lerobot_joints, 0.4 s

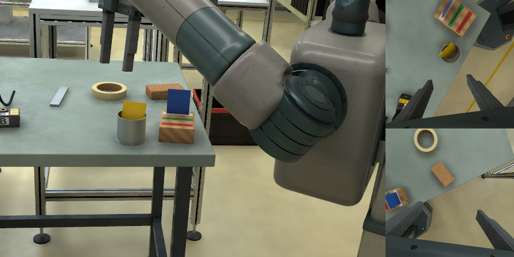R joints -25 130 26 94 126 -83 20, 550 -470 261, 0 0 -100, 0 -100 0, 128. L joints 122 -2 -112 77 -56 87 -42, 588 -67 207, 0 16 -99, -93 35 6, 80. Torso joints 631. Camera -125 1067 634, 37 -84 -40, -90 -43 8
{"right_j1.pos": -25.1, "right_j2.pos": 130.5, "right_j3.pos": 25.8, "right_j4.pos": 93.9, "right_j5.pos": 125.7, "right_j6.pos": -82.9, "right_j7.pos": 19.7, "right_grip.pos": 100, "left_j1.pos": 122.4, "left_j2.pos": -1.8, "left_j3.pos": -111.9, "left_j4.pos": 77.4, "left_j5.pos": -56.1, "left_j6.pos": 86.5, "left_j7.pos": -41.8, "left_grip.pos": 62, "t1.pos": 630.5}

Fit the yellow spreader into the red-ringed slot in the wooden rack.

{"right_j1.pos": -25.1, "right_j2.pos": 130.5, "right_j3.pos": 25.8, "right_j4.pos": 93.9, "right_j5.pos": 125.8, "right_j6.pos": -82.9, "right_j7.pos": 19.7, "right_grip.pos": 100, "left_j1.pos": 121.7, "left_j2.pos": -8.0, "left_j3.pos": -115.3, "left_j4.pos": 73.8, "left_j5.pos": -52.8, "left_j6.pos": 85.1, "left_j7.pos": -21.3, "left_grip.pos": 62, "t1.pos": 630.5}
